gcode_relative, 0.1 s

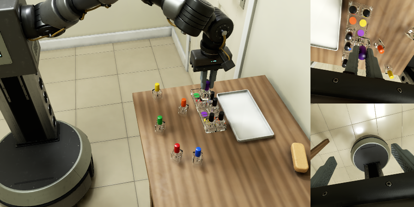R 502 1 184, 0 0 -100, 0 -100 0, 110. L 422 738 140, 0 -1 -100, 0 -100 1, 14. Camera 1128 455 789, -70 12 -70, 18 98 -2

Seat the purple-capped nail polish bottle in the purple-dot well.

T2 G91 G1 X0.0 Y0.0 Z0.0 A0.0 B0.0 C0.0 S0.0
